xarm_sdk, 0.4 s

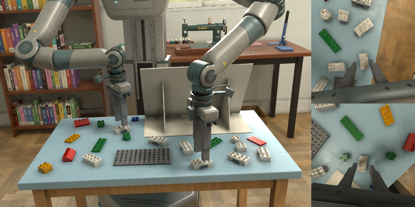R 363 -18 50, -1 0 -100, -74 -67 1, 46. L 593 310 50, 0 0 -100, 89 45 0, 46. Base. Camera 1476 335 557, -92 -17 -36, -17 98 -5
right.set_servo_cartesian([362.6, -18.1, 49.7, 179.6, 0.1, -47.6])
right.set_gripper_position(305)
left.set_servo_cartesian([593.1, 309.5, 50.3, -180.0, 0.3, 116.9])
left.set_gripper_position(303)
base.move(0.0, 0.0, 0.0)

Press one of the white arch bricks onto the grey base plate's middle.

right.set_servo_cartesian([362.7, -18.0, 50.0, 179.6, 0.1, -47.6])
left.set_servo_cartesian([595.3, 309.5, 24.2, -179.9, 0.3, 116.4])
left.set_gripper_position(299)
